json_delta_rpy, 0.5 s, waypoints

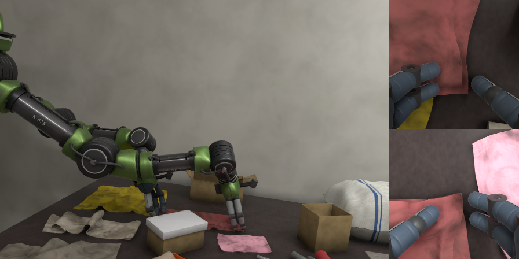R 739 -558 28, 24 -21 -95, -62 -78 2, 30, tips 0 -24 145, 12 23 146, -12 23 146. L 537 -403 26, 32 -15 -94, -62 -78 -8, 32, tips 0 27 146, 12 -23 147, -12 -23 147. Camera 80 -1264 444, 54 83 -14, 84 -54 8

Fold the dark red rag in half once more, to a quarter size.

{"right": {"position": {"x": -7.7, "y": 17.6, "z": 67.2}, "rotation": {"roll": -0.3, "pitch": -0.7, "yaw": 0.0}, "grip": 0.36, "thumb": {"thumb_x": 0.0, "thumb_y": -9.5, "thumb_z": 0.1}, "index": {"index_x": 0.0, "index_y": 8.9, "index_z": 0.1}, "middle": {"middle_x": 0.0, "middle_y": 8.4, "middle_z": 0.1}}, "left": {"position": {"x": -15.6, "y": 37.0, "z": 43.0}, "rotation": {"roll": -7.6, "pitch": 0.4, "yaw": -0.5}, "grip": 0.36, "thumb": {"thumb_x": 0.0, "thumb_y": 6.9, "thumb_z": 0.0}, "index": {"index_x": 0.0, "index_y": -8.8, "index_z": 0.1}, "middle": {"middle_x": 0.0, "middle_y": -8.9, "middle_z": 0.1}}}
